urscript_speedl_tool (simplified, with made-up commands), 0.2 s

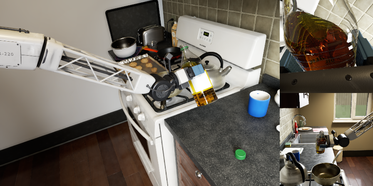R 173 407 769, 90 0 44, 34 -61 -71, 78. Camera 1556, -8 52 85, 99 15 0

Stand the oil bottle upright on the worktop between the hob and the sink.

speedl(in_tool([-0.086, 0.115, 0.005, -0.12, -0.08, 0.66]), a=5)
rq_move(51)
